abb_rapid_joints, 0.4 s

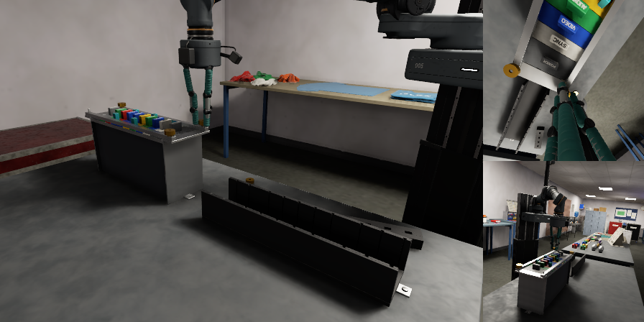R joints 26 -11 71 42 -23 80 -50, 694 -200 213, -1 0 -100, 21 -98 0, 23. Torso joints 886. Base. Camera 893 591 408, -34 -87 -36, -93 36 2
MoveAbsJ [25.7,-10.7,70.8,42.0,-22.7,79.9,-49.8], vmax, fine, tool0;
g_MoveTo 23.5;
Set_torso [886.5];
Set_base [0.0,0.0,0.0];

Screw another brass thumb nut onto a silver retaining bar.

MoveAbsJ [24.4,-9.0,69.9,44.5,-22.0,77.6,0.4], vmax, fine, tool0;
g_MoveTo 0.1;
